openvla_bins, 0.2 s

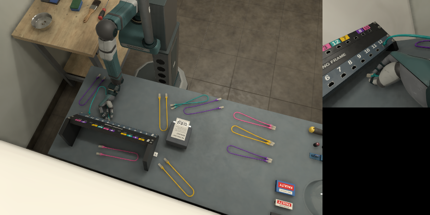R -316 58 1335, 30 95 0, -95 30 -5, 5, tips 16 33 125, 16 62 126, 6 44 74. Base. Camera 2090, -5 -38 -93

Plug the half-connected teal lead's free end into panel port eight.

128 128 128 128 128 128 0 127 131 128 128 127 128 128 128 128 128 128 128
